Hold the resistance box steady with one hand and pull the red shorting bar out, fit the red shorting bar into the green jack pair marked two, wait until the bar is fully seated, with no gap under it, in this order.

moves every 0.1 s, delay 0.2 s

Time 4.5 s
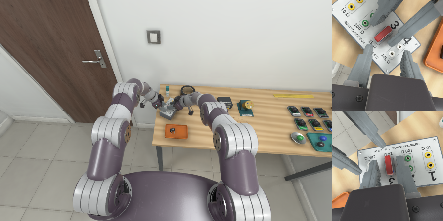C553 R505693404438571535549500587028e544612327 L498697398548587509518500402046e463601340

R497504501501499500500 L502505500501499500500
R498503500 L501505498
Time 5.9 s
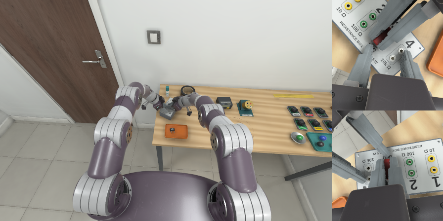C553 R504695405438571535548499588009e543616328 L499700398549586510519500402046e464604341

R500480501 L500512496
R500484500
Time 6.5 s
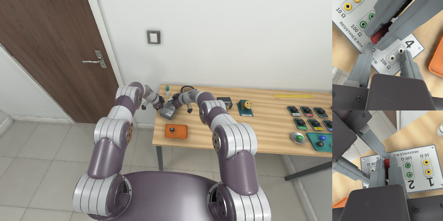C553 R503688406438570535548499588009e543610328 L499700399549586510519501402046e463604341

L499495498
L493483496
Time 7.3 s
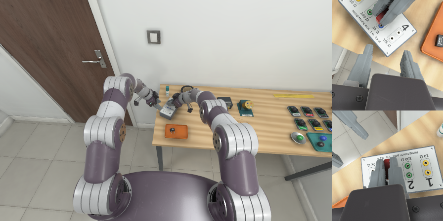C553 R504687405438570535548499588009e544609327 L488686396549587511519502402046e458590338

R506500509
R507501509
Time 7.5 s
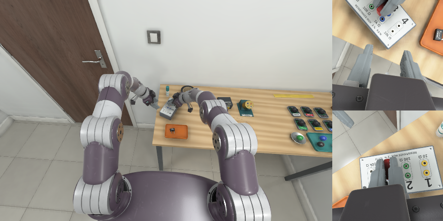C553 R504688406438570534548499588009e544610327 L485683395549587511519501402046e456587337

R507501509
R506502508
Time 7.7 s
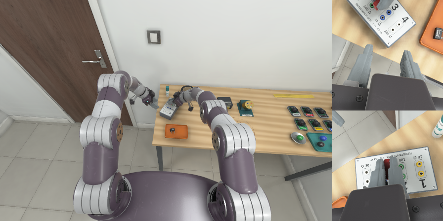C553 R506688409438570534548499588009e545613329 L484683395548587510519501402046e455586336

R504502505
R503502503
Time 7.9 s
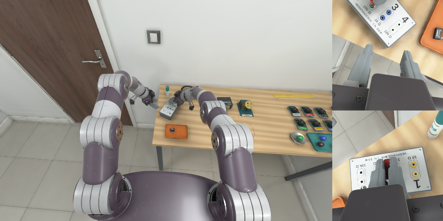C553 R507689411438571534548499588009e545615330 L484683395548587510519501402046e455586336

R502502501
hold
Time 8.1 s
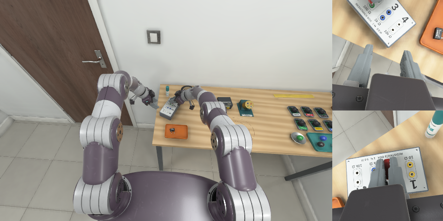C553 R508689412438570534548499588009e546616330 L484683395548587510519501402046e455586336

hold
hold
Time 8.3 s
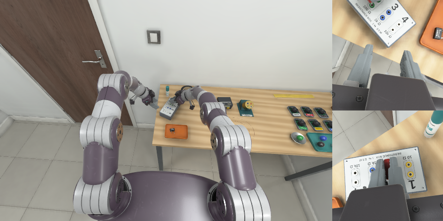C553 R508690412438570535548499588009e546617331 L484683395548587510519501402046e455586336

R500500498
R500502499500499500500
R500503499
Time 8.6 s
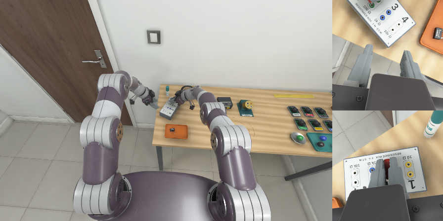C553 R508690412438570535548499588009e546617331 L484683395548587510519501402046e455586336

R501503499
R500505498501500500500
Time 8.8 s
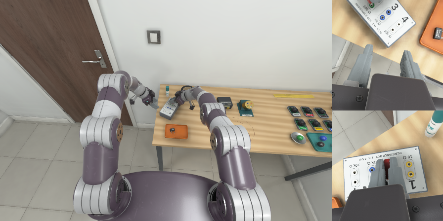C553 R508691413438571534547499588009e546618331 L484683395548587510519501402046e455586336

R500506498
R500508499
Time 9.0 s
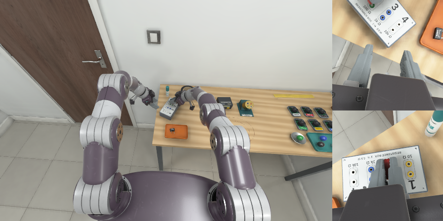C553 R508692412438570534547499588009e546619331 L484683395548587510519501402046e455586336

R500512498 L500499499
R500513498
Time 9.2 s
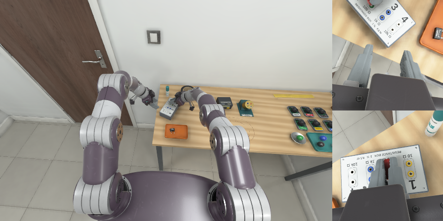C553 R508693413437570535547498588009e546621331 L484683395548587510519501402046e455586337

R500513498
R500515498
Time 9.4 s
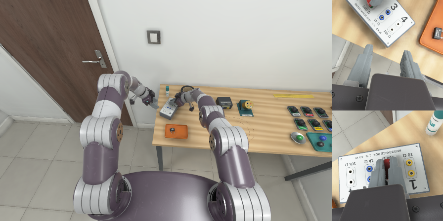C553 R508694413437569535547498588009e546623332 L484683395548587510519501402046e455587337

R500515498
R500514498
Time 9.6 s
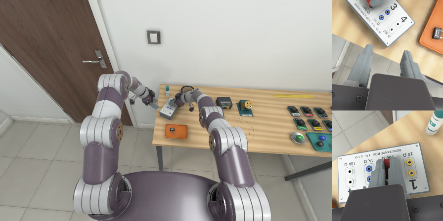C553 R508695414437569535547498588009e546625332 L484683396548587510519501402046e455587338

hold
hold
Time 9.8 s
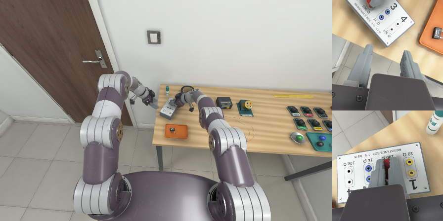C553 R508696414437569535547498588009e546625333 L484683396548587510519501402046e455587338

R500506498
R500501498499500499519
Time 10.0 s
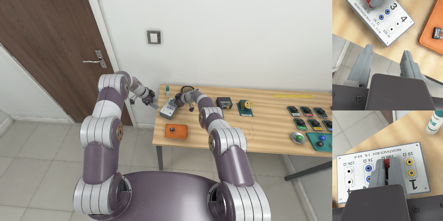C553 R508695414437569535547498588009e547626333 L484683396548587510519501402046e455587338

R500500498
hold
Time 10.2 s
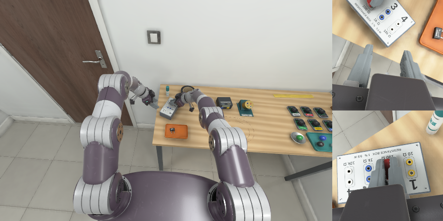C553 R508695413437570535547498588009e546625332 L484683395548587510519501402046e455587337

hold
R501496497
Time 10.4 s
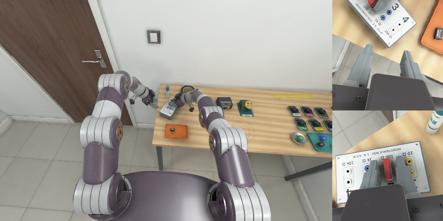C554 R508696412437570534547499588028e546624330 L484683395548587510519501402046e455586336

R504491496
R508485494
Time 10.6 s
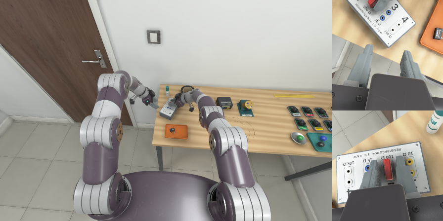C553 R508696413438570534547499588028e546623331 L484683395548587510519501402046e455586336

R513478492
R517473489
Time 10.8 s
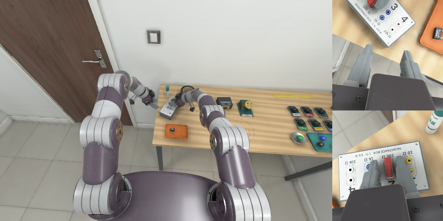C553 R510693412438570535547498588028e547619330 L484683395548587510519501402046e455586336

R518471488
R518473489
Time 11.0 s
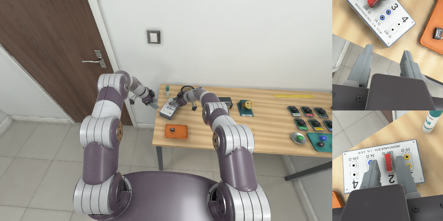C553 R513687410438570535547498588028e549612329 L484683395548587510519501402046e455586336

R513480491
R509487494
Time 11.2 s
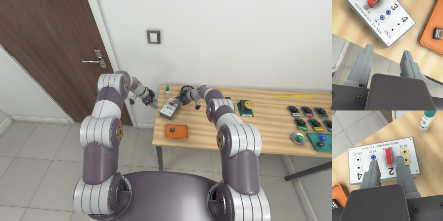C553 R516682408438570535548498588028e550609328 L484683395548587510519501402046e455586336

R504494496
R501497498
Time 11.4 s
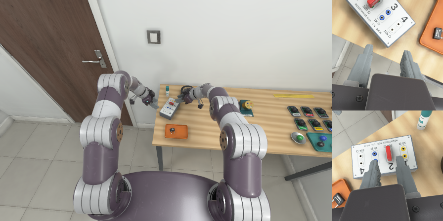C553 R519678406438570535547498588028e552603326 L484683395548587510519501402046e455586337

hold
hold
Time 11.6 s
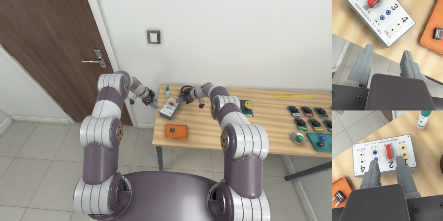C553 R520678406438570535547498588028e552603326 L484683395548587510519501402046e455586336

hold
hold
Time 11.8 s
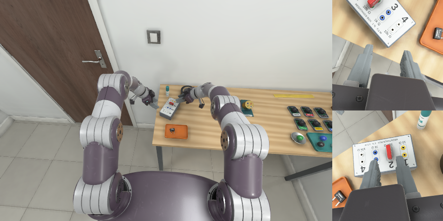C553 R520678406438570535547498588028e552602326 L484683395548587510519501402046e455586336

hold
hold
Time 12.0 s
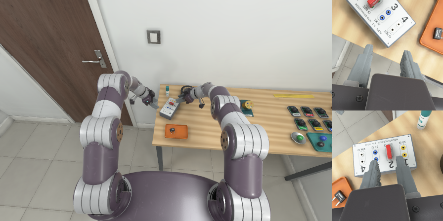C553 R520678406438570534547498588028e552602326 L484683395548587510519501402046e455586336

hold
hold
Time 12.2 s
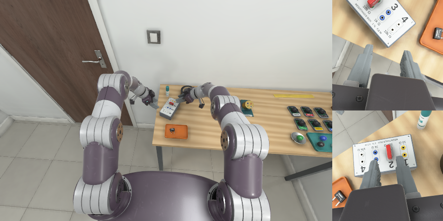C553 R520678406438570534547499588028e552602326 L484683395548587510519501402046e455586336

hold
hold
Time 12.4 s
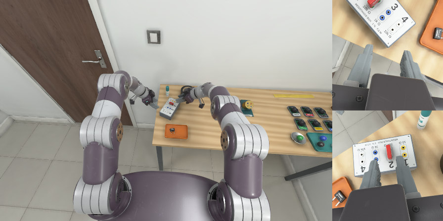C553 R520678406438570534547499588028e552602326 L484683395548587510519501402046e455586336

hold
hold
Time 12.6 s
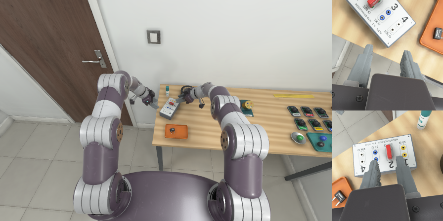C553 R520678406438570534547499588028e552602326 L484683395548587510519501402046e455586336

hold
hold
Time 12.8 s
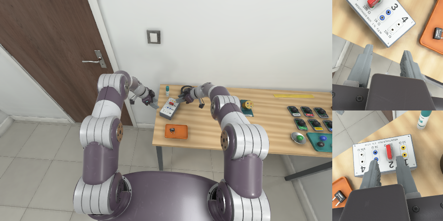C553 R520678406438570534547499588028e552602326 L484683395548587510519501402046e455586336

hold
hold
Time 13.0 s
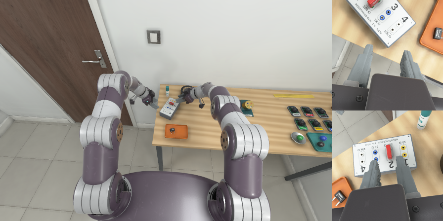C553 R520678406438570534547499588028e552602326 L484683395548587510519501402046e455586336

done
